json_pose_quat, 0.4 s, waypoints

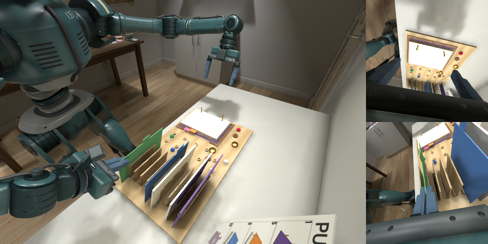R 386 -160 131, 9 83 -55, 94 -26 -24, 1. L 544 317 192, -11 -36 -92, 96 -28 -1, 110. Base. Camera 664 -380 522, -30 72 -63, 93 37 -2
{"right": {"position": [0.386, -0.160, 0.131], "rotation": [0.363, -0.735, -0.487, -0.302], "gripper": 0.001}, "left": {"position": [0.544, 0.317, 0.192], "rotation": [0.115, 0.783, 0.591, -0.157], "gripper": 0.110}, "base": [0.000, 0.000, 0.000]}

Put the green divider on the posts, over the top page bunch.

{"right": {"position": [0.395, -0.151, 0.167], "rotation": [0.361, -0.735, -0.487, -0.303], "gripper": 0.000}}
